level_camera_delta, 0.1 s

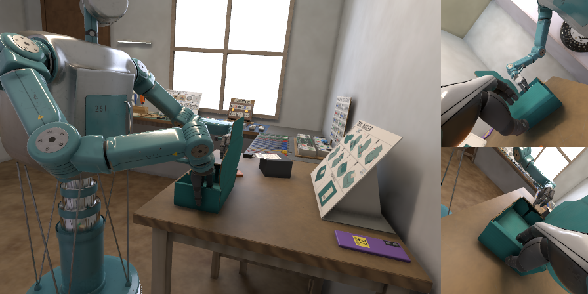R -31 320 666, 0 100 0, 27 0 96, 3, tips 16 38 124, 24 56 125, 3 57 125. L 36 271 930, -12 76 -64, 13 65 75, 47, tips 15 -16 124, 21 -78 126, 4 -78 126. Base. Camera 1152, 2 23 97, 100 -8 0

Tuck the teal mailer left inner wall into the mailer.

R500500500500500500497t502529486i496484492m501489495 L496509483498500500501t500500501i500500500m500500500 B500500500
